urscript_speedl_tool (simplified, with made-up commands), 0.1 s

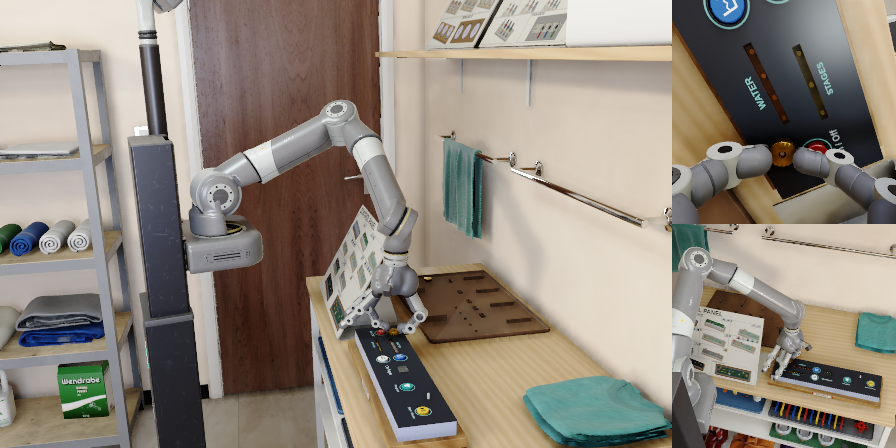R 116 667 1489, -5 100 2, -94 -5 33, 16, tips 0 -22 158, 30 120 161, 0 18 161, -30 126 155. Base. Camera 738, -1 26 97, 100 4 0

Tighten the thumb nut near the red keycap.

speedl(in_tool([0.000, 0.000, 0.000, 0.00, 0.00, 0.00]), a=5)
rq_move(252)
set_thumb([0.000, -0.018, 0.015])
set_index([0.000, -0.029, 0.026])
set_middle([0.000, 0.037, 0.016])
set_ring([0.000, -0.010, 0.011])
set_base([0.000, 0.000, 0.00])
